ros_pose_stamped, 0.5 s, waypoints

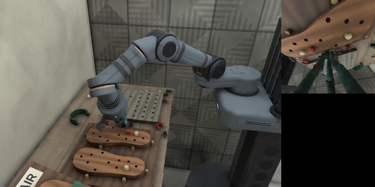R 539 208 38, -8 -50 -86, 92 30 -25, 19. Camera 340 926 648, 15 -83 -54, -98 -17 0
pose: {position: {x: 0.5393, y: 0.2082, z: 0.0381}, orientation: {x: 0.545, y: 0.797, z: -0.235, w: 0.113}}
gripper: {position: 0.0191}

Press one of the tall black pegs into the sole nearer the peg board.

pose: {position: {x: 0.5416, y: 0.2163, z: 0.0484}, orientation: {x: 0.559, y: 0.816, z: -0.130, w: 0.064}}
gripper: {position: 0.0171}
